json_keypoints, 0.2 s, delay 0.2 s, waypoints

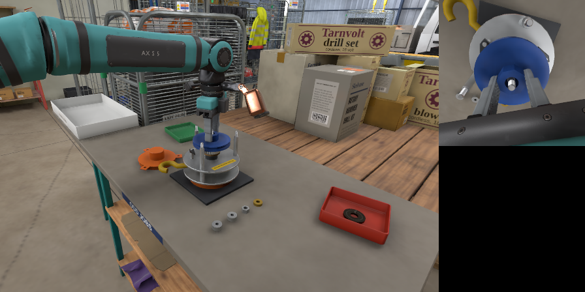R 713 4 156, 0 0 -100, 90 44 0, 37. Base. Camera 260 -521 454, 61 66 -43, 74 -67 2
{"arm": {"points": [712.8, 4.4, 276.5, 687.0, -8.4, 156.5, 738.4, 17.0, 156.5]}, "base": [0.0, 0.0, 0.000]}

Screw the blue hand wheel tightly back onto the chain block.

{"arm": {"points": [711.5, 5.6, 276.5, 702.3, 10.5, 156.5, 720.1, 0.8, 156.5]}, "base": [0.3, 0.2, 0.000]}
